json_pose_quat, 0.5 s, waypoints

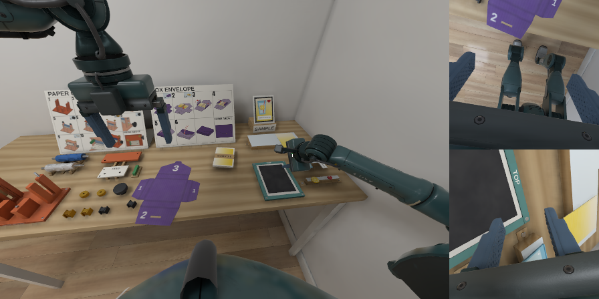R 529 -304 75, 62 2 -79, 79 -1 62, 48. L 391 143 313, 0 0 -100, 0 -100 0, 110. Base. Camera 114 -9 501, 76 -9 -64, -11 -99 0
{"right": {"position": [0.529, -0.304, 0.075], "rotation": [0.225, 0.669, 0.667, 0.237], "gripper": 0.048}, "left": {"position": [0.391, 0.143, 0.313], "rotation": [0.000, 1.000, 0.000, 0.000], "gripper": 0.110}, "base": [0.000, 0.000, 0.000]}

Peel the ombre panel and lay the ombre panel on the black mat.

{"right": {"position": [0.613, -0.403, 0.082], "rotation": [0.226, 0.669, 0.667, 0.238]}, "left": {"position": [0.391, 0.142, 0.313]}}
